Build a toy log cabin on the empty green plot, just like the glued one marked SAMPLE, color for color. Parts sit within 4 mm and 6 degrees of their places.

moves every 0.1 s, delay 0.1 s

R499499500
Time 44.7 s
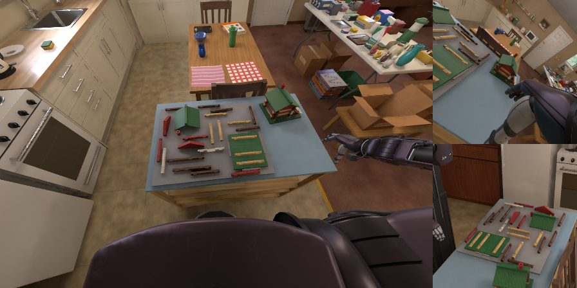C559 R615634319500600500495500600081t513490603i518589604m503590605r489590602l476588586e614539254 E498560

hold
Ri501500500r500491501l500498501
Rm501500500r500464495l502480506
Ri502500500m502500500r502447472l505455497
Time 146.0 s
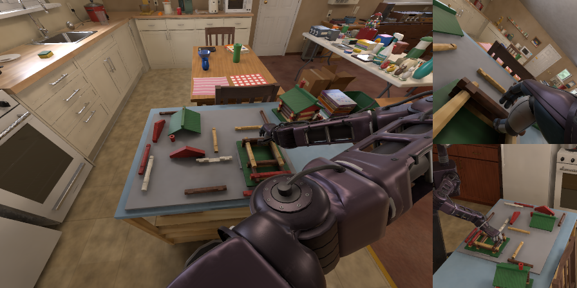C549 R551620360501598522496478598027t512519604i520560606m505559605r491534551l482534547e593540294 E455549

R491480502498499500500r500500502l500499502
R478479508493498500500
R466484513488496500500
R461493514486495500500
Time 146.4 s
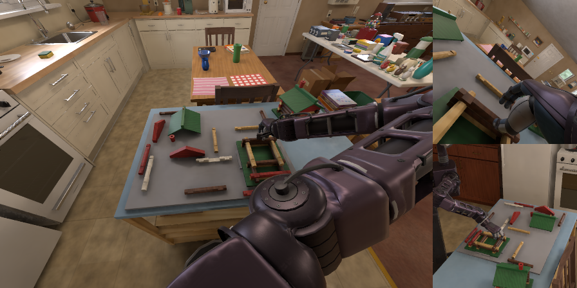C549 R547613361500598518495482598027t512520605i520558605m505559605r491534555l482533550e591536295 E455549

R465498512488496500500
R475499508492497500500
R485499504
hold
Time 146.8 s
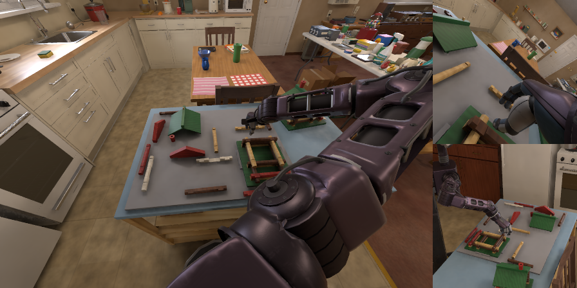C549 R534612365500600501489499599027t512520605i520558605m505559605r491534555l482533550e586537305 E455549

R498500499500500500500
hold
hold
B500501500
B496508500
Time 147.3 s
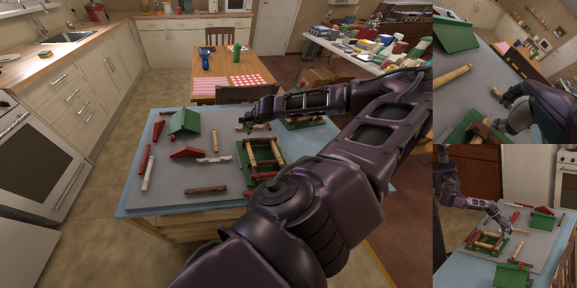C549 R533612366500600500489500599027t512520605i520558605m505559605r491534555l482533550e585538307 E455549

B488521501
B481534502
B476544502
B475547502
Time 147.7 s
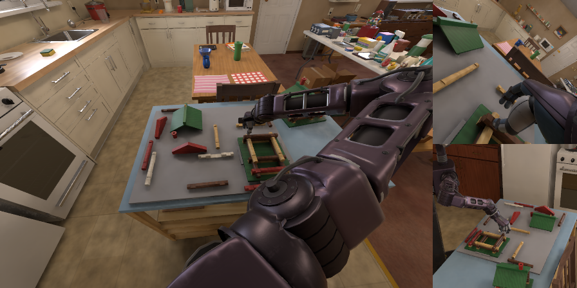C549 R532612365500600500489500599027t512520605i520558605m505559605r491534555l482533550e584537305 E455549

B476543502
B481534502
B489521501
hold
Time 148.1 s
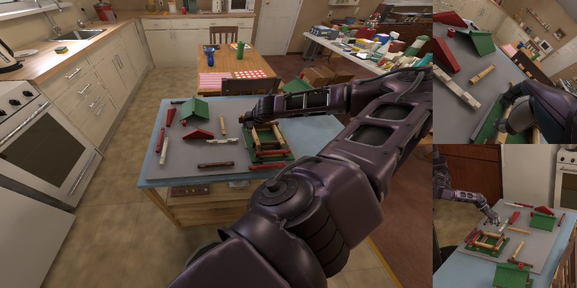C549 R533611366500600501489499599027t512520605i520558605m505559605r491534555l482533550e585538308 E455549

hold
hold
hold
hold
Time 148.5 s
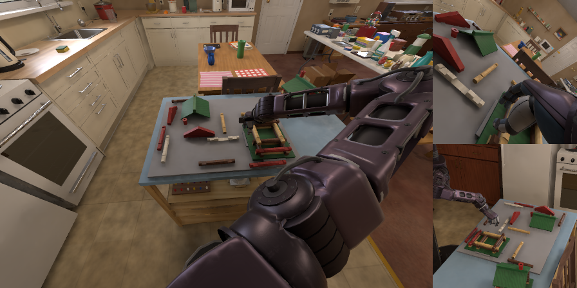C549 R533612366500600500489500599027t512520605i520558605m505559605r491534555l482533550e585538306 E455549

R498498498
hold
hold
hold
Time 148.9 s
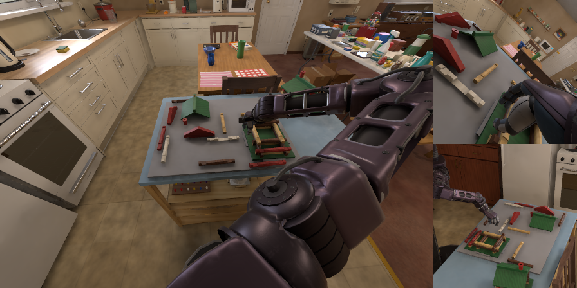C549 R533612366500600500489500599027t512520605i520558605m505559605r491534555l482533550e585538307 E455549

hold
R492499501
R483500505
R469502509
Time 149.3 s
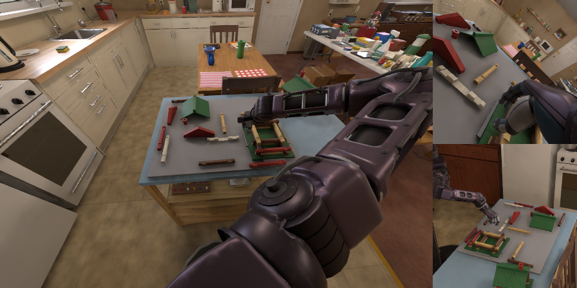C549 R531611366500600500489500599027t512520605i520558605m505559605r491534555l482533550e585538307 E455549

R460505512
R462514511
R472523508
R485523503
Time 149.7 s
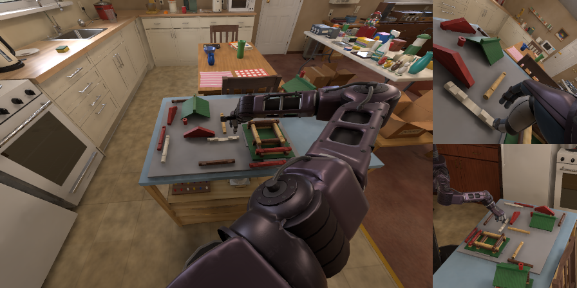C549 R517616370500600500489500599027t512520605i520558605m505559605r491534555l482533550e579549317 E455549

R494516500
R498508499
R500503499
hold
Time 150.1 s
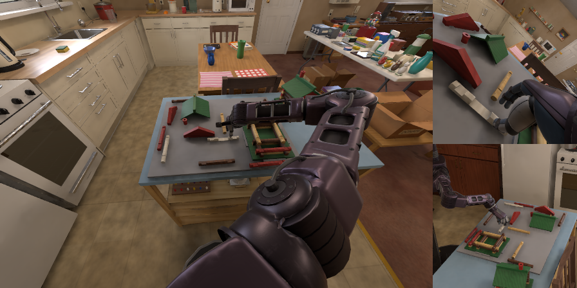C549 R514622371500600500489500599027t512520605i520558605m505559605r491534555l482533550e575555320 E455549

hold
hold
R500503499
R500508498500501500500
R500513498
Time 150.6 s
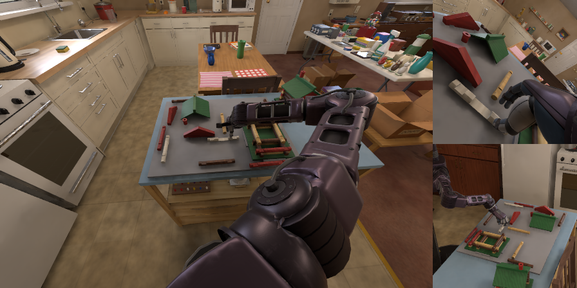C549 R515623371500600500489500599027t512520605i520558605m505559605r491534555l482533550e575555320 E455549

R500516498
R500515499
R500512499
hold
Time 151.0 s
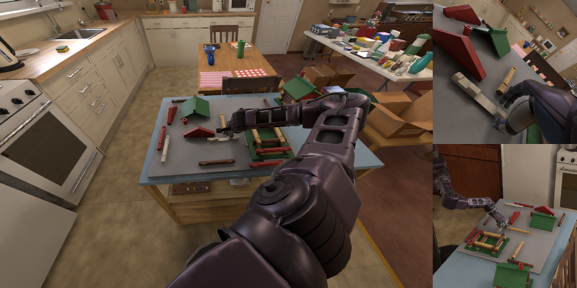C549 R515629371500600500490500599027t512520605i520558605m505559605r491534555l482533550e574557321 E455549

R500502499
hold
Rt500510500i500495500m500490500
hold
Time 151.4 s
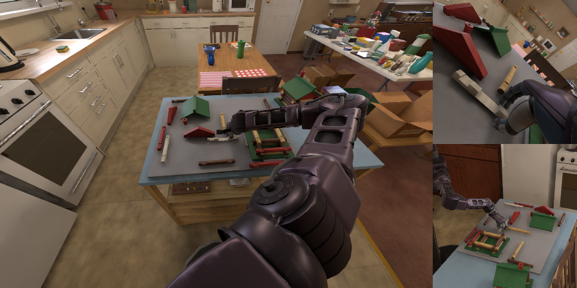C549 R515630370500600500490500599026t512520605i520558605m505558605r491534555l482533550e574558321 E455549

Rt500505500i500494500m500495500
Rt500500499i500494500m500501500
Rt501505499i499498500m500497499
Rt501511497i499497499m499494498r500500499l500500499
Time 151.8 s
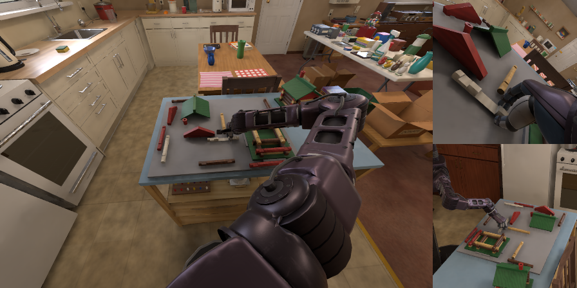C549 R515630371500600500490500599016t512524605i521552606m506553606r491534555l482533550e574558321 E455549

Rt502516495i499496497m499492497r500500497l501500498
Rt502516495i499494498
R499495499i499494498r500500498l501501498
R499487499t501514496i499493498r500500498l501500498
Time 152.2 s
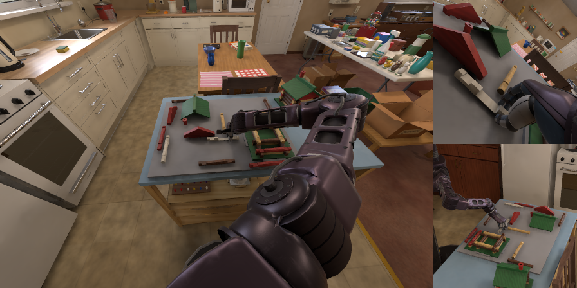C549 R515630370500600500490500599014t513527604i520553605m505552606r491534553l482533548e574558321 E455549

R501477501m500492497r500500498l500500498
R506467504
R515465510r500500498l500500498
R527468518500501500500
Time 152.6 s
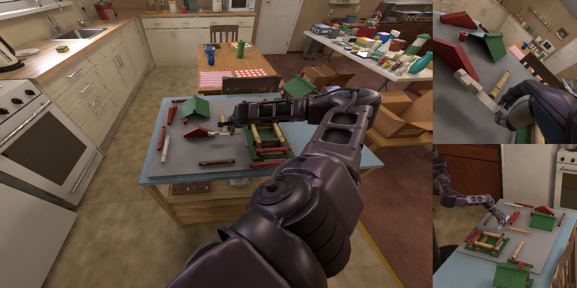C549 R517620372500600500490500599014t513527605i520553605m505552606r491534551l482533546e576554319 E455549

R536477524
R542488527t500514495r500501498l500501499
R547496524
R549499515
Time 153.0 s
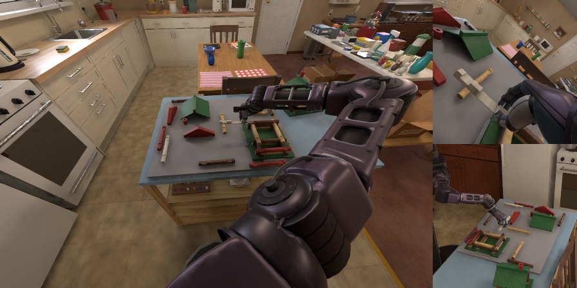C549 R532612382500600500491500600013t512527604i520553605m505552606r492534548l482533544e580546315 E455549

R549498501e511482482
R548498486
R543499472500501500500
R537500462
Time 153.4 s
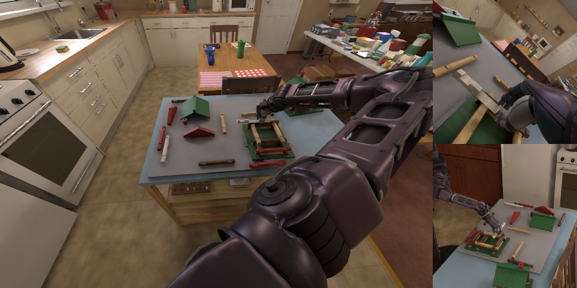C549 R552612381500600500491500600013t512527604i520553605m505552606r492535548l482534544e584538307 E455549

R532502460
R527505464
R520508472
R511510483
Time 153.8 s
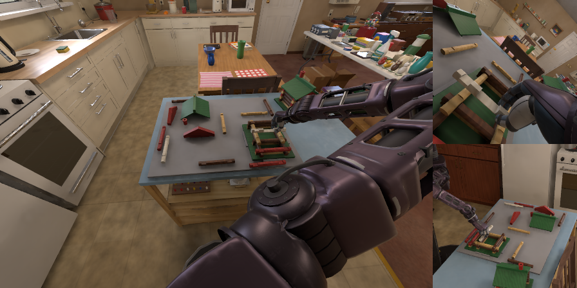C549 R566613366500600500492500600013t512527604i520553605m505552606r492535548l482534544e589529295 E455549

R504508492
R500505497
hold
hold
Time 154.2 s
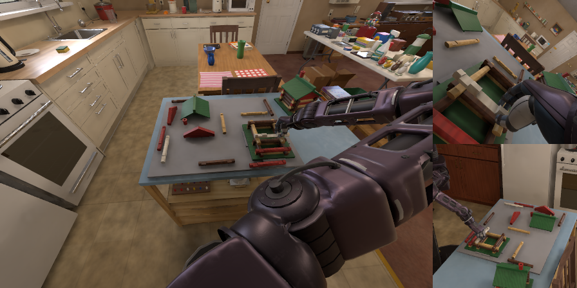C549 R568616363500600500492500600013t512527604i520553605m505552606r492535548l482534544e591530291 E455549

hold
R498504499501499500500
R498509499502499499500
R498509499502499499500
R498507500
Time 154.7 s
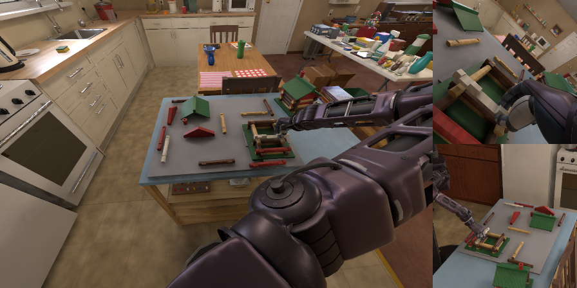C549 R568617363500600501491499600013t512527604i520553605m505552606r492535548l482534544e592532291 E455549

R498505500
R499504500
hold
hold
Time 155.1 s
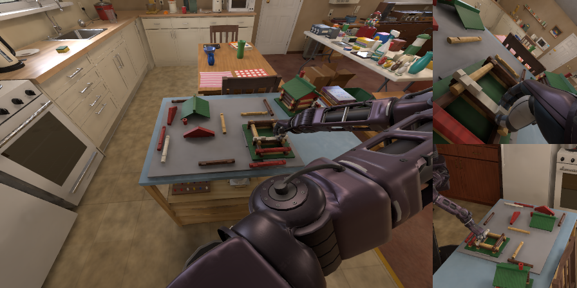C549 R568620363501600502490498600013t512527604i520553605m505552606r492535548l482534544e593535291 E455549

hold
Rt500507498i499497499m500496498
Rt500499500i500499500m500499500
Rt500498500i500502500m500502500
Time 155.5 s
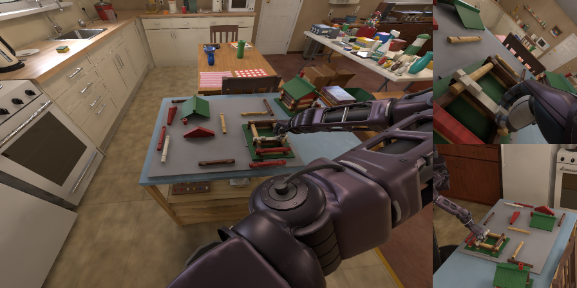C549 R568620363501600502490498600014t512526604i520553605m505552606r492535548l482534544e593535291 E455549

Rt500497500i500504500m500504500
Rt500495500i500506500m500507500r500500502l500500501
Ri500504500m500505500r500499503l500499503
Rt501498500
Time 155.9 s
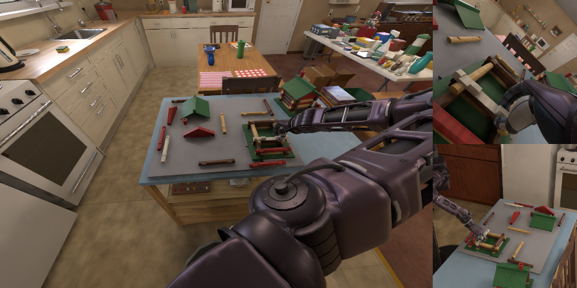C549 R568620363501600502490498600024t512521605i520558605m505558606r492534549l482534544e593535291 E455549

Rr500500505l501498503
R498495499r500500504l501499502
R498487499
R491481497500499500500m500499500r500500502l500500501
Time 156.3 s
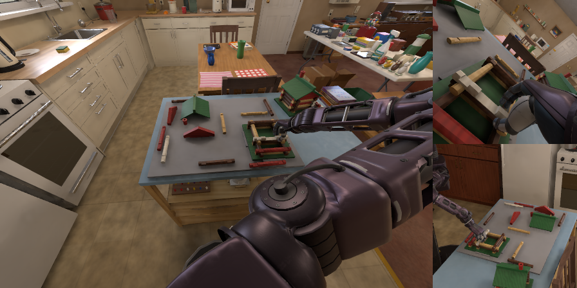C549 R568619363501600502490498600026t513520605i520559605m505559606r492534554l482532548e593534291 E455549

R476479493500498500500
R461483489500494499500
R451490487500489499500l500501501
R446496486500485498500
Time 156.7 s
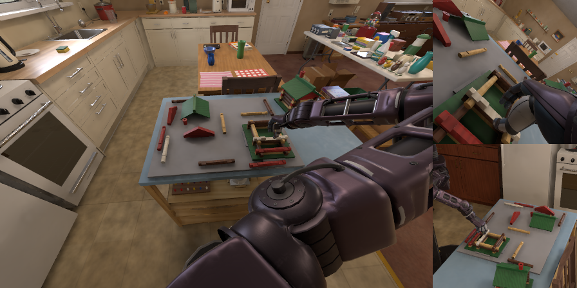C549 R557612360501600502484498599026t513520605i520559605m505558606r492534555l482532549e592530290 E455549

R444499486500482498500
R444500487500481498500l500500501
R444500488501480498500
R444500491501480498500
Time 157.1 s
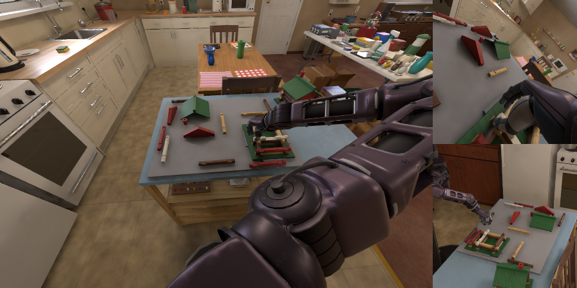C549 R535611354504600503460499592026t513520605i520559605m505558606r492534556l482533550e590533296 E455549

R444500493501480498500
R444500496501481498500
R444500498501481498500
R443500501502481498500
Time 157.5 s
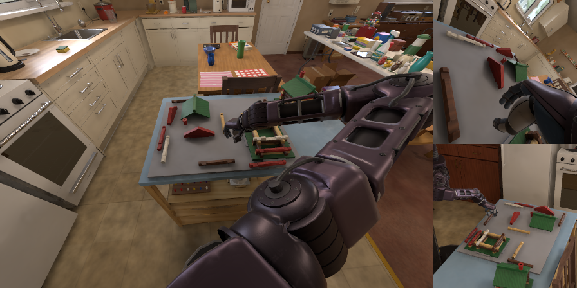C549 R512611352506600506436499577026t513520605i520559605m505558606r492534556l482532550e585541308 E455549

R444500504502480498500
R445499507502481499500
R446499510502481499500
R446500512502481499500
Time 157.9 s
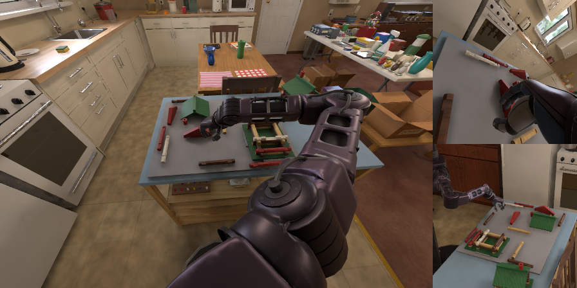C549 R489611354506599510418499557026t513520605i520559605m505558606r492534556l482532550e573557322 E455549

R446500515503480499500e456529523
R446499517503480499500e453521521
R448499519503480499500e451517518
R449500520503481500500
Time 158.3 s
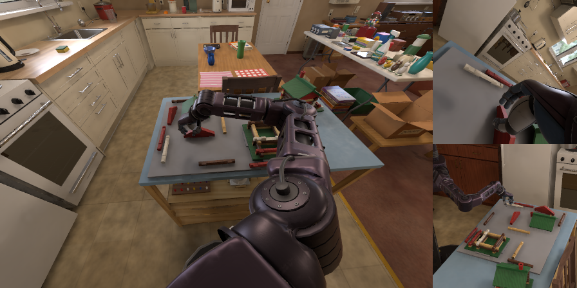C549 R467611360505599514405500531026t513520605i520559605m505558606r492534556l482532550e555569332 E455549

R450500520503481500500
R450502520503481500500
R449505521503482500500
R454511520503486500500
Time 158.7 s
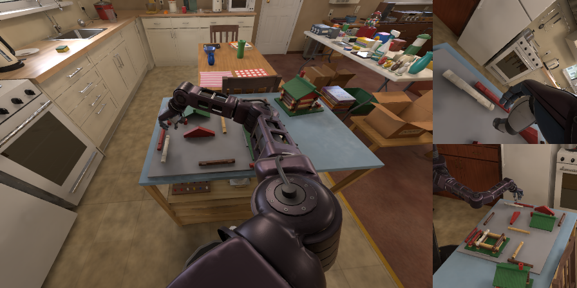C549 R446612369501598518400500504026t513520605i520559605m505558606r492534556l482532550e533575337 E455549

R461518517503490501500
R473522512
R487521506502499500500
R496515502
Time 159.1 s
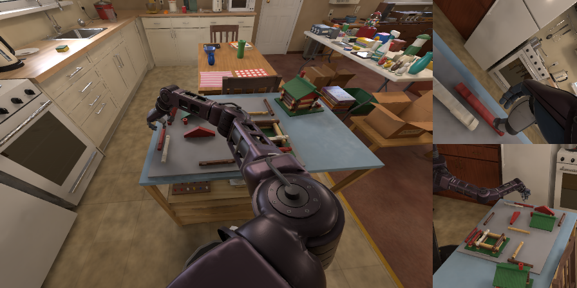C549 R432619375498598519400500491026t513520605i520559605m505558606r492534556l482533550e512577335 E455549

hold
hold
hold
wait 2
R501499499
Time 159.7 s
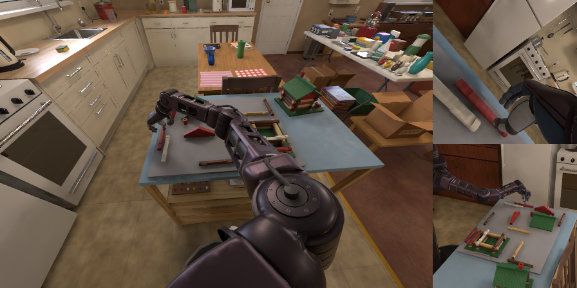C549 R431622376498598520400500491026t513520605i520559605m505558606r492534556l482533550e510579335 E455549

R502499498
R501499498
hold
hold
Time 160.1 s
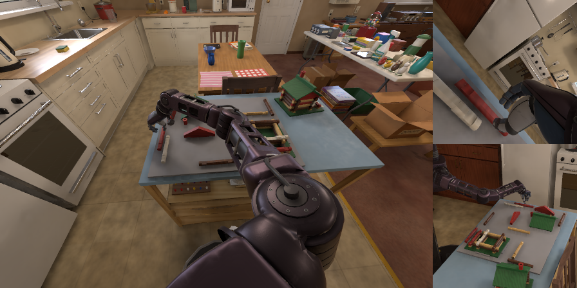C549 R431622375498598520400500491026t513520605i520559605m505558606r492534556l482533550e511579335 E455549

R500503498
R501508498
R501513498500499500500
R501515498
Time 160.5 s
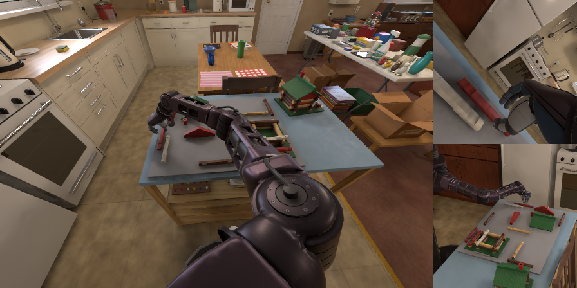C549 R432624375498598520400500491026t513520605i520559605m505558606r492534556l482533550e511580334 E455549

R500514498
R500511498
R500506498
R500502499
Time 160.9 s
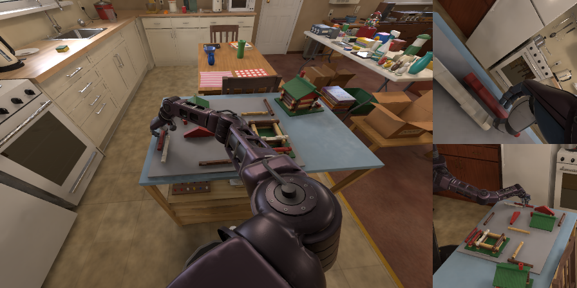C549 R432630375498598520400500491026t513520605i520559605m505558606r492534556l482533550e510582333 E455549

hold
Rt500505500i500494500m500494500
Ri500490500
Rt500505500i500495500m500494500
Rt500504500i500495500m500495500
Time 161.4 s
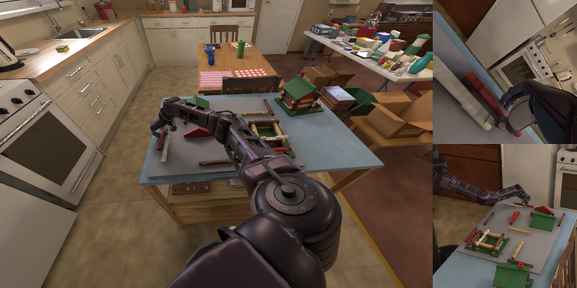C549 R432630375498598520400500491018t513524605i520553606m505554606r492534556l482533550e510582333 E455549

Rt500504499i499498499m500498499
Rt501509497i499495498m500496497r500500498l501501498
Rt501514495i499494497m499494496
Rr500500497l501500498
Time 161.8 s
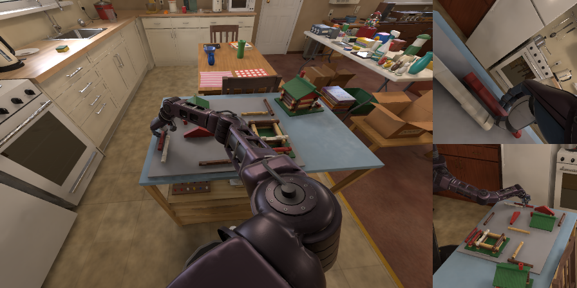C549 R432630375498598520400500491015t513524605i520552605m506552605r492534555l482533550e510582333 E455549

R500498498i499493498l500500498
R500491498m500494498r500500498l500500498
R501482499r500500498l500500498
R507471499
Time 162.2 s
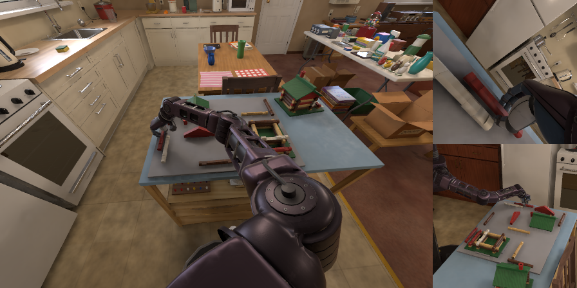C549 R432629375498598520400500491014t513525604i520551605m505551605r492534552l482533547e510582333 E455549

R516465499r500500498l500500498
R529465500e533484508
R541471500r500500498l500501498
R549479500
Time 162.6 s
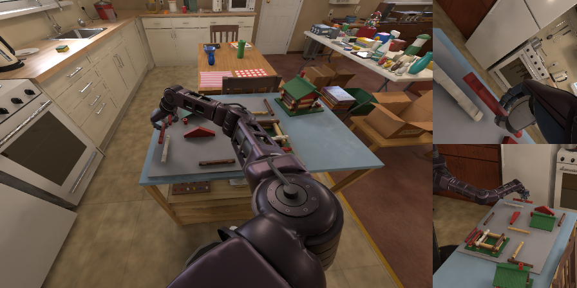C549 R438616375498598521400500491014t513525604i520551605m505551605r492534550l482533545e518577336 E455549

R552486500
R554492500r500501499l500501499
R555496500
R555498500
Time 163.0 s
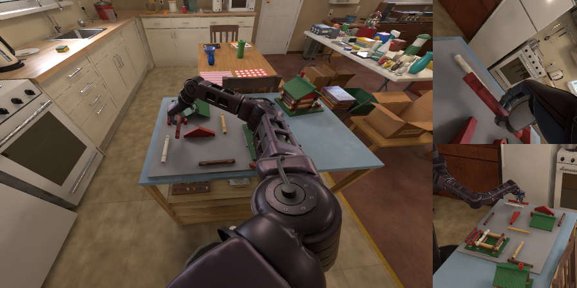C549 R459610376498598521400500491014t513525604i520551605m505551605r492534548l482534543e538573336 E455549

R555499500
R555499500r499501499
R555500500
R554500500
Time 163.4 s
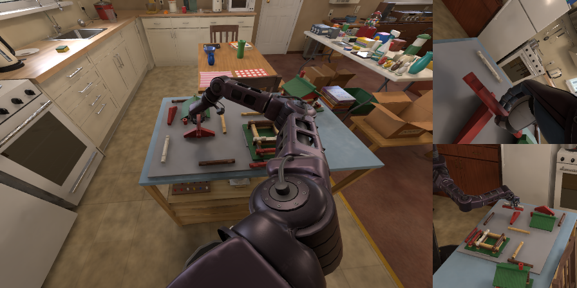C549 R481609376498598521400500491014t513525604i520551605m505552605r492535548l482535543e557569331 E455549

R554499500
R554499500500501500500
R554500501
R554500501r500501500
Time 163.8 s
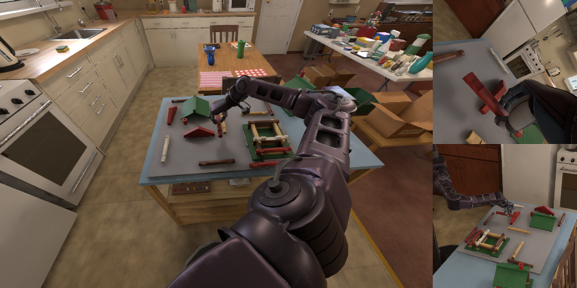C549 R504609377498598521400500491010t513528603i520550605m505550605r491535547l482535543e571559323 E455549

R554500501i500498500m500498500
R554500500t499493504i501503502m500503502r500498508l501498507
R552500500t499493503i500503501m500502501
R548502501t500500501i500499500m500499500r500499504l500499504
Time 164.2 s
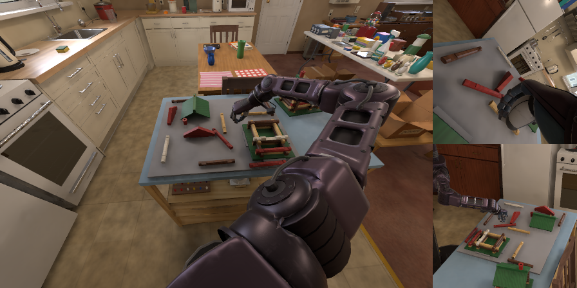C549 R526610378498598521400500492000t513535602i520546604m505546604r491535549l482534544e579548316 E455549

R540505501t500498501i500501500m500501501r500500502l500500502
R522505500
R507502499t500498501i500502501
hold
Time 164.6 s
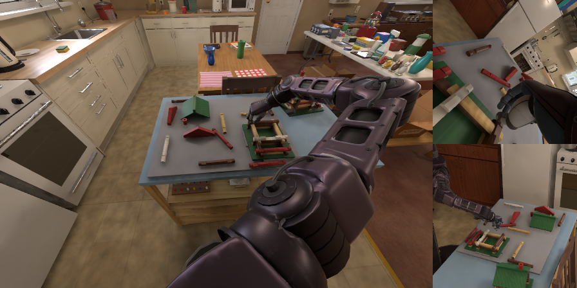C549 R542611378497598521400499491004t513531604i520548605m505548605r491533555l482533550e581545313 E455549

R498499499500500500500t500497500i500503500m500503500
R493500497t500490500i500510500m500511500
R485500495500499500500
R471500490499497500500
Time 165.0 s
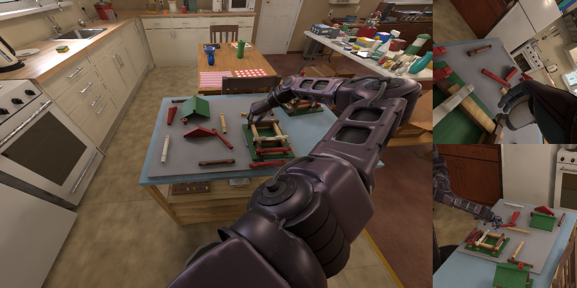C549 R542611378497598521400499491013t513527604i520552605m505552605r491533555l482533550e581545313 E455549

R457499485498495500500
R448499482497494499500
R446499481497493499500
R445500481497493500500
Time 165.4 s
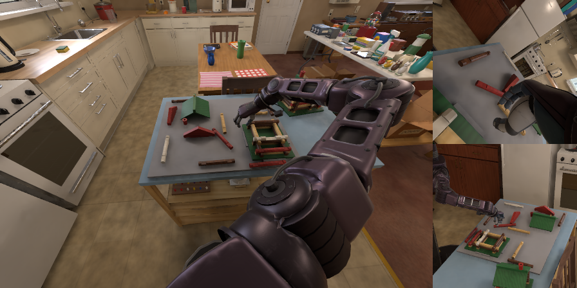C549 R526611372497598518401500485026t513520604i520559605m505559605r491533555l482533550e580547315 E455549

R444500480497492500500
R444499481497492499500
R444499481497493499500
R447499482498494500500
